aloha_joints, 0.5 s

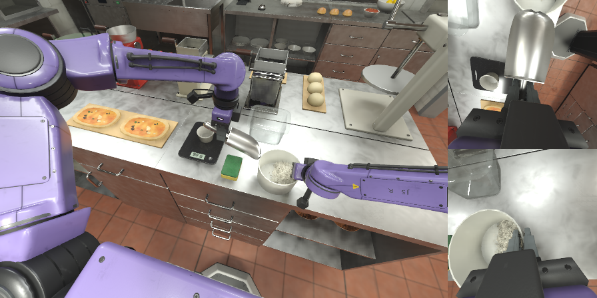R joints 121 38 42 124 33 57 -95, 523 -138 70, 61 7 -79, 9 -100 -2, 12. L joints 130 29 53 97 -30 -93 -8, 503 139 192, -2 7 -100, -100 -3 1, 17. Torso joints 804. Camera 122 21 614, 60 18 -78, 28 -96 0
[2.268, 0.506, 0.930, 1.692, -0.532, -1.619, -0.144, 0.18, 2.111, 0.658, 0.736, 2.159, 0.582, 1.002, -1.663, 0.12, 0.804]

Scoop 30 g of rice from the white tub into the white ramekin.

[2.201, -0.049, 0.885, 1.330, -0.327, -1.873, 0.075, 0.00, 2.111, 0.643, 0.732, 2.156, 0.574, 1.018, -1.664, 0.00, 0.804]
